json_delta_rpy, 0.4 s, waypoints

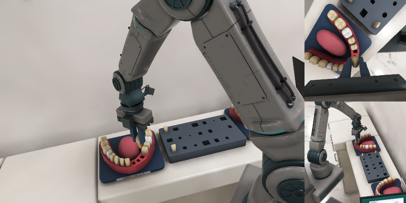R 499 -38 131, 0 0 -100, -100 -4 0, 19. Base. Camera 78 379 627, 54 -66 -52, -81 -58 -11

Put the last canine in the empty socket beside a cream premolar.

{"arm": {"position": {"x": -0.2, "y": -0.6, "z": -20.6}, "rotation": {"roll": 0.1, "pitch": -0.1, "yaw": 0.2}, "grip": 0.00}, "base": {"forward": 0.0, "left": -0.1, "turn_left": 0.0}}
